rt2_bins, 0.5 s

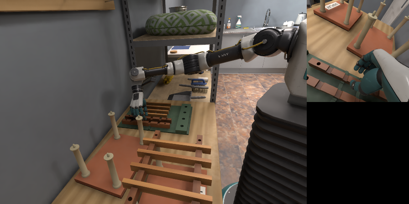R 331 -624 80, -13 22 -97, 85 53 0, 26, tips 15 26 125, 21 67 125, 4 67 125, -12 68 122, -27 70 109. Base. Camera 794 4 583, -57 -67 -47, -73 68 -9

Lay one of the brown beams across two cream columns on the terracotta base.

0 125 129 98 128 128 126 187 128 128 128 128 128 128 128 128 128 128 128 128 128 128 128 128 128 128
